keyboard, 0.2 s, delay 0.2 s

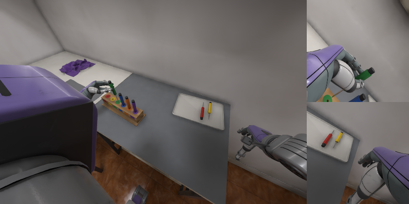R 344 413 144, 0 100 0, 57 0 83, 96, tips 15 -12 123, 21 106 124, 4 106 125, -13 107 122. L -221 347 406, 100 6 8, 8 2 -100, 12, tips 15 -33 124, 24 -60 126, 6 -60 125, -10 -43 56. Base. Head 34 49. Camera 1328, 0 75 66, 100 0 0

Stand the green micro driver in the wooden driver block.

L> x12
